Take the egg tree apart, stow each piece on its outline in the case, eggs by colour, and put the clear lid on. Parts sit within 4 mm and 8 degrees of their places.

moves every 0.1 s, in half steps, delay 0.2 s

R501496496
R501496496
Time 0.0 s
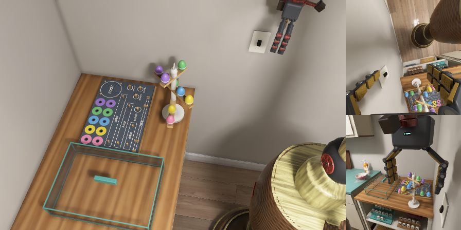C556 R598694463501600500465500406132e611583367

R503496495 B501500500
R505496493 B502499500
R506498491 B503498500
R508498490 B504498500
R510496490 B505497500
R510496486 B506497500
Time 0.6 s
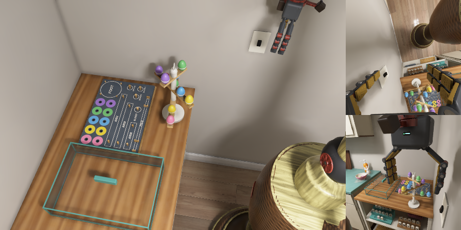C556 R598694462501600500465500406132e611583367

R512496486 B507496500
R513498483 B508496499
R515496483 B509496499
R517498481 B510495500
R516496479 B511494500
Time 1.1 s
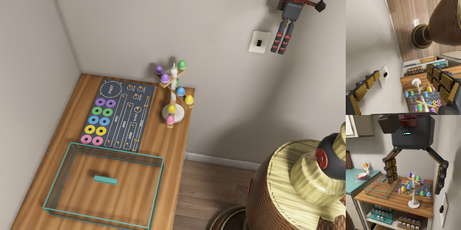C556 R598694463501600500465500406132e609582368

R518498478 B511494500
R520496478 B512494500
R522496476 B513494500
R522496474 B513494499
R522496474 B514493499
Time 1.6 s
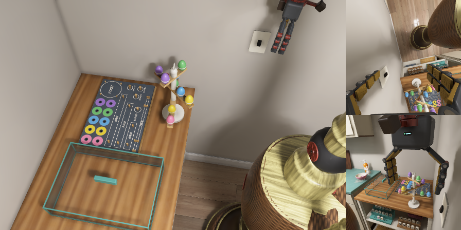C556 R599694463500600500465500406132e606581368

R524496473 B514493500
R524498473 B515493500
R524498473 B515492500
R523496471 B515492499
R526496473 B515492499
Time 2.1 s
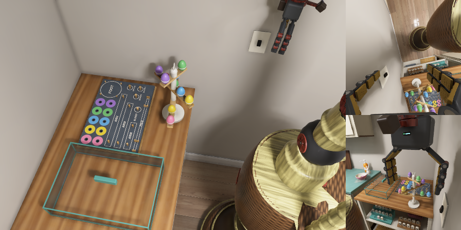C556 R599694462500600500465500406132e602580368

R525496471 B516492500
R525498471 B516492500
R523496471 B516492499
R523496471 B516492499
R525496471 B515492500
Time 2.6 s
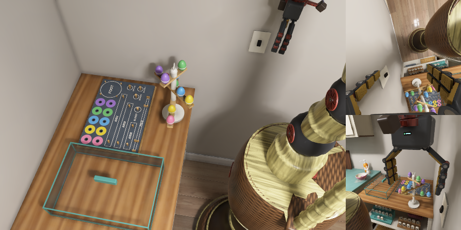C556 R599694463500600500465500406132e597579369

R526498473 B515492500
R525498471 B515492500
R524496473 B515493499
R522498474 B514493499
R522498474 B514493500
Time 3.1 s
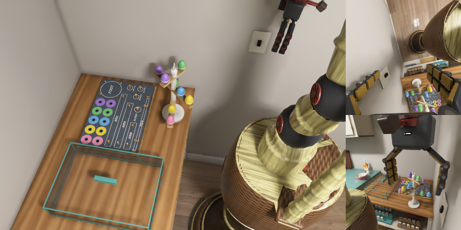C556 R599694463500600500465500406132e591579369

R522496476 B514493500
R520496476 B513494500
R520498478 B512494499
R518496478 B511494499
R518496478 B511494500
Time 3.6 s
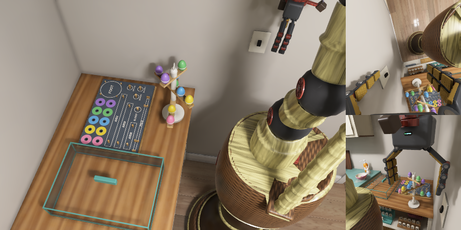C556 R599694463500600500465500407132e585579370

R517498481 B510495500
R513498483 B509496500
R513496483 B508496500
R514496485 B507496500
R512498488 B506497500
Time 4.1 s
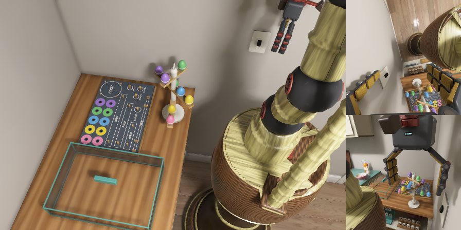C556 R599694463500600500464500407132e580579371

R510498488 B505498500
R508498490 B504498500
R506496491 B503498499
B503499499
R503498495
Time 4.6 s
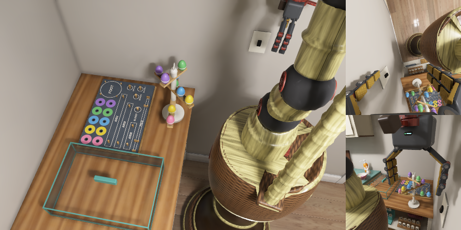C556 R599694463500600500464500407132e577579372

hold
hold
hold
R484498499500498500460
R460498501500496500460
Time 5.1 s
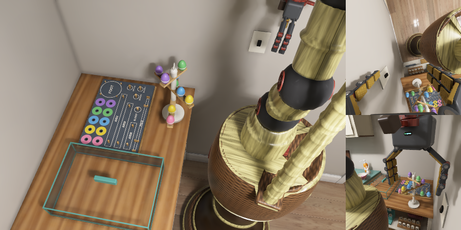C556 R599694463501600499464500407132e576579372

R434500504500490500460
R414504506500482502500
R400510508500472502500
R394514509500466502460
R394518509501464504460
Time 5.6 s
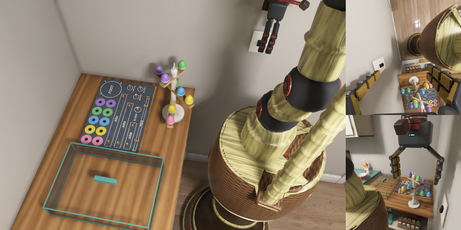C556 R584695464502600499474500404128e577579371

R394520509501464504460
R396520509501464504460
R396518509501464504460
R396518507499464504460
R394518507499464504467
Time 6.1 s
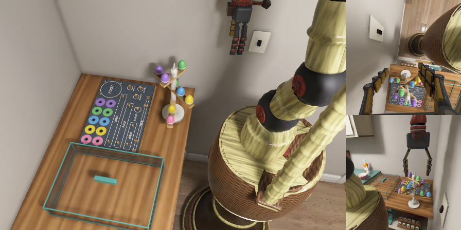C556 R558700467502600500503500400090e578579378

R394518507501464504500
R394516509501464504500
R394514509501464504500
R398516508501468504500
R416526507501476504500
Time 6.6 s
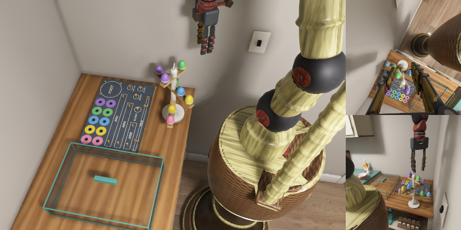C556 R526706469502600500538499407048e570581391

R440534505501486504500
R470534501501492504500
R492526499
R503520495
R502512498
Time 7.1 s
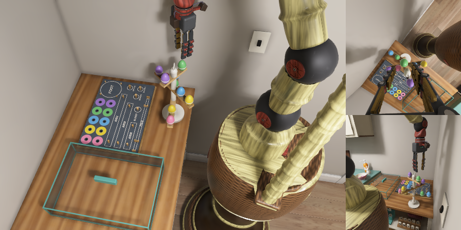C556 R509714471501600500552500415048e560584401

hold
hold
hold
hold
hold
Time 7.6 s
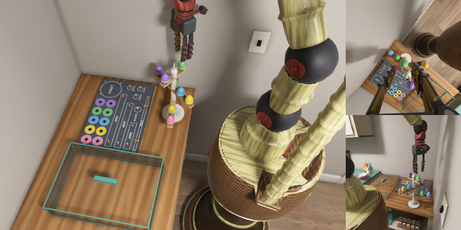C556 R509717471500600500552500415048e559585403

hold
R504496497
R505494495
hold
hold
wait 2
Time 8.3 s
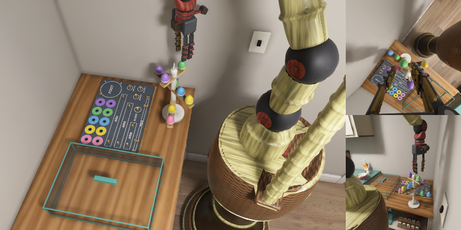C556 R510716471500600500552500415048e560585402

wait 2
R502510498
R501524496
R501542496
R502552498500502500500
R504556497
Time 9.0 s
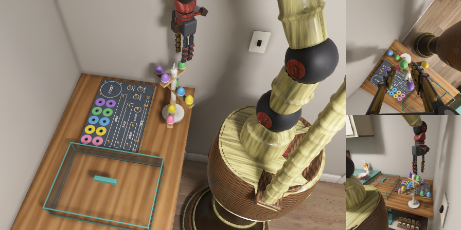C556 R510719471500600500552500415048e559586403

R502548498500500500476
R504536497
R504524497
R502510498
hold
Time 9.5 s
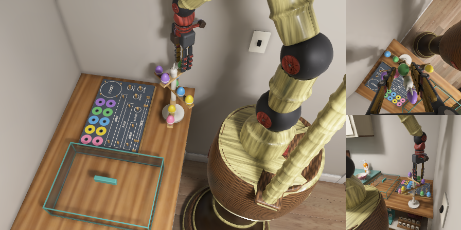C556 R510733471501600499552499414048e554590410

R501496496
hold
hold
hold
R502484498
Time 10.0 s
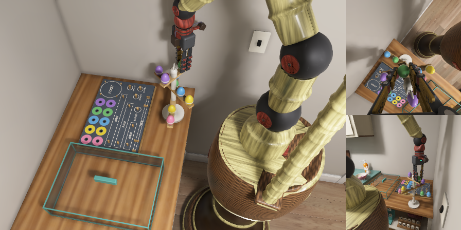C556 R510734470500600500552500414034e553591411

R502470498
R502448498
R502428498
R496408499
R488398500500502500500
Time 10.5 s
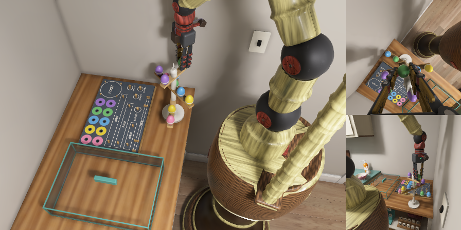C556 R510731470500600500552500414034e556589408

R472402503
R457418508498502498500
R437454509498504498500
R418488509498504500500
R410520506500504500500
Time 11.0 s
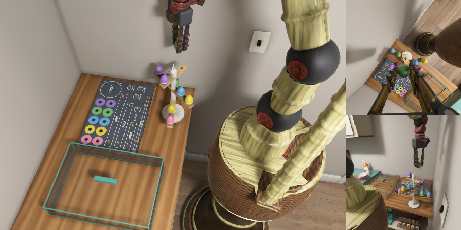C556 R505705472500600500550500414034e560583400

R409540502500504502500
R412554496500504502500
R415560493501504504500
R417566491501504504500
R419568488500504502500
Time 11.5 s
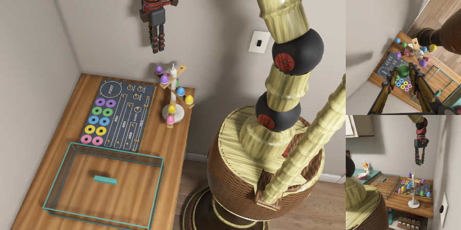C556 R483709474501600500547499412034e545589409

R419570488500504502500
R419570488500506502500
R422572486
R424572485503504504500
R426572483503504504500
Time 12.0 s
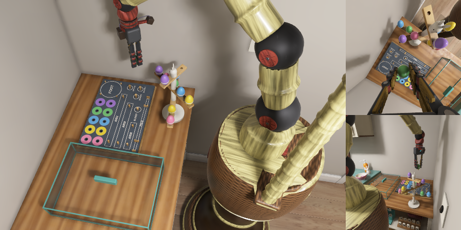C556 R461727471501600499544499410034e527601417

R426574483500504502500
R426576483500504502500
R426576483500506502500
R428576485
R430578484501504504500
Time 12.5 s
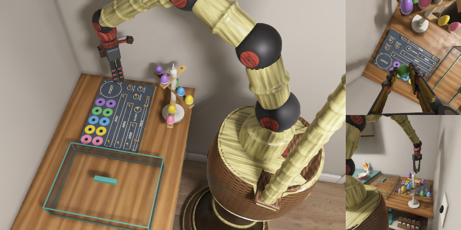C556 R441747468502600500540499408034e509617422

R432580484501504504500
R432580486500504502500
R437582487500504502500
R441584488
R456578492501502504500
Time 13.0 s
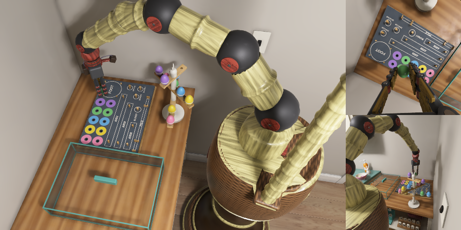C556 R421768464501600500536499407034e493638423

R471566495
R487546498
R500532498
R504520499
R504512499
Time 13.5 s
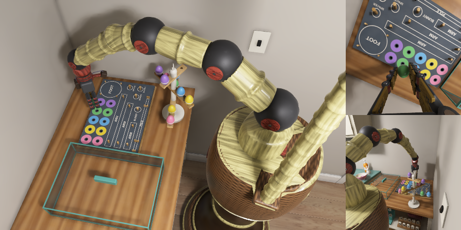C556 R408789462501600500535499406034e484657424

R502506502
hold
R502496500
hold
hold
